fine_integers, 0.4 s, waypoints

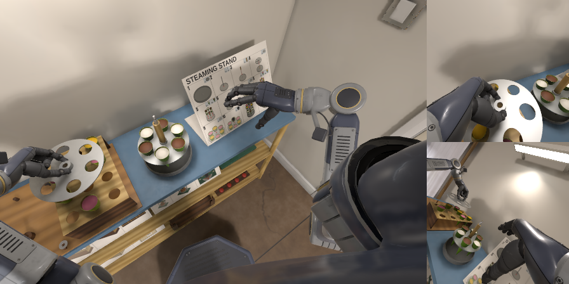R 410 -230 313, 35 45 -82, 50 65 57, 96, tips 15 -12 123, 21 106 124, 4 106 125, -13 107 122, -28 104 102. L 464 281 243, 10 -50 -86, -98 -20 1, 13, tips 16 -28 124, 15 -66 126, 7 -45 63, -10 -42 56, -22 -42 51. Base. Camera 98 -24 734, 51 -19 -84, -34 -94 0
40972,-23011,31272,9135,26729,8416,9600,1494,-1204,12306,2110,10566,12424,396,10634,12532,-1254,10670,12162,-2815,10437,10222,46393,28081,24322,21238,-17278,5829,1280,1589,-2771,12447,1525,-6641,12562,681,-4460,6311,-973,-4202,5615,-2199,-4169,5084,0,0,0

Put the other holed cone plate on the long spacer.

40982,-22997,31269,9134,26727,8423,9600,1492,-1200,12307,2112,10562,12425,393,10631,12533,-1256,10666,12164,-2816,10434,10224,50691,14433,28558,18581,-19614,5128,0,1752,-4189,12055,1710,-5207,12162,681,-4411,6349,-983,-4200,5611,-2140,-4087,5158,-2,-2,0
